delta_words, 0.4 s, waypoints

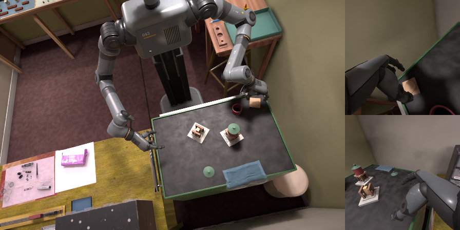R -256 1051 306, 64 71 30, 43 -1 -90, 55, tips 17 -2 124, 28 94 125, 6 44 75, -13 40 67. L 277 1082 524, -2 100 -9, -100 -1 2, 45, tips 17 -5 124, 27 -88 125, 6 -44 75, -13 -40 67. Base. Camera 1167, -15 91 38, 99 17 0

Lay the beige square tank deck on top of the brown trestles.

R right 0 close 1t500500500i500499500m500500501r500501500 L right 7 down 69 away 15 tipaway 2 ccw 1 tipright 1 close 1t500500500i500500500m500500500r500500500 B500500500
